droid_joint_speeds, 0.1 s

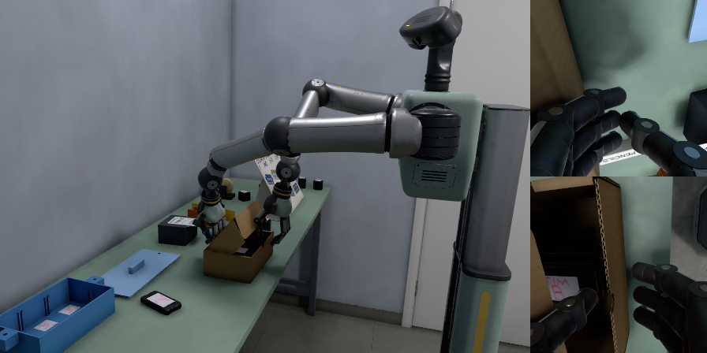R joints 103 6 -123 103 -58 -7 6, 509 -12 107, 23 -1 -97, -97 3 -23, 32, tips 0 -29 146, 23 20 146, 0 21 146, -23 20 147. L joints 88 1 -122 44 -44 26 -45, 713 -5 83, 13 -31 -94, 97 -18 19, 0, tips 0 10 144, 23 -3 146, 0 -5 147, -23 -2 146. Torso joints 785. Base. Camera 177 1245 616, 26 -94 -23, -96 -28 3

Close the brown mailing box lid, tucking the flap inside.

[-0.08, -0.06, -0.09, -0.12, 0.07, -0.26, -0.04, 0.77, 0.000, 0.012, 0.002, 0.000, 0.000, 0.000, 0.000, 0.000, 0.000, 0.000, 0.000, 0.000, 0.00, 0.00, 0.00, 0.00, 0.00, 0.00, 0.00, 1.00, 0.000, 0.000, 0.000, 0.000, 0.000, 0.000, 0.000, 0.000, 0.000, 0.000, 0.000, 0.000, 0.000, 0.000, 0.000, 0.00]
